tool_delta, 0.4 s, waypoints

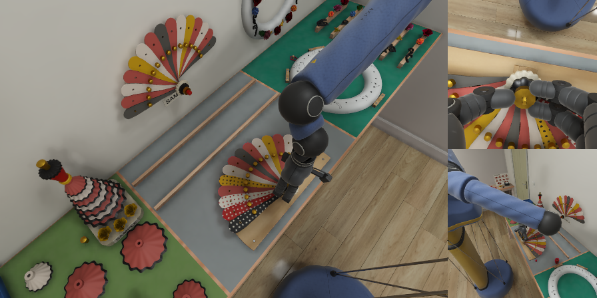R 156 744 300, 0 100 1, -60 0 -80, 16, tips 0 -20 158, 15 18 159, -15 18 160. Base. Camera 1590, -6 86 51, 100 8 0

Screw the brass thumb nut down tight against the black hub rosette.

R501500500500500540485t500508496i500495498m500492496 B500500500
